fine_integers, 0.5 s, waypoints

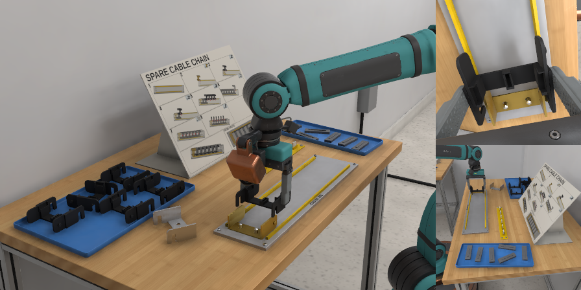R 283 345 925, 0 0 -100, -97 -24 0, 93. Camera -521 1189 1504, 70 -61 -37, -67 -75 -2
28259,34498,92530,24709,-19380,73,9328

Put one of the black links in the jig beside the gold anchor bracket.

28360,34557,89312,24826,-19297,-43,8347
